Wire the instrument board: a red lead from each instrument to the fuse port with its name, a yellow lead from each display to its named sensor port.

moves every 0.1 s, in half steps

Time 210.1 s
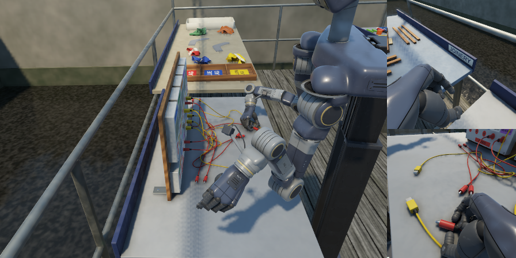C532 R577706568535584458427497432011t517528606i517566608m506544574r491540566l479539560e632661560 L501644382443579523541503591015t515474624i515432626m506456574r490460566l479461559e573670423

hold
Rt500500501
Rt500504501i501496500
Ri501495500
Rt500505500i501495500
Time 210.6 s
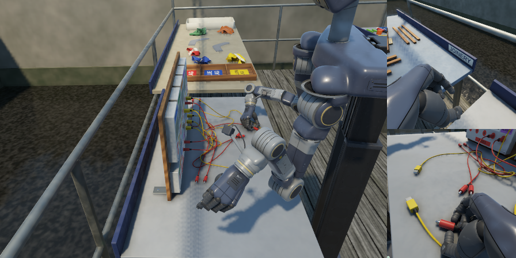C532 R577706568535584459427497432008t518530607i518562608m506544574r491540566l479539560e633661560 L501644382443579523541503591015t515474624i515432626m506456574r490460566l479461559e573670423

Ri500495500
Ri500495500
Rt499503500i500495500
Ri500499500
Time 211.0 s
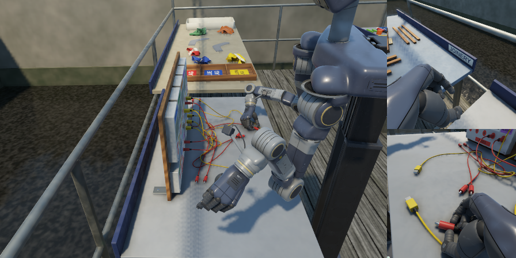C532 R577706568535584459427497432004t518532607i518558609m506543574r491540566l479539560e633661560 L501644382443579523541503591015t515474624i515432626m506456574r490460566l479461559e573670423

Rt499506497i501494496m500500499r499500499l500500499
Rt501513493i503487492m500500497r500500497l500500497
Rt501517491i504483490r500500497l501500497
R501498498m500500497r500500497
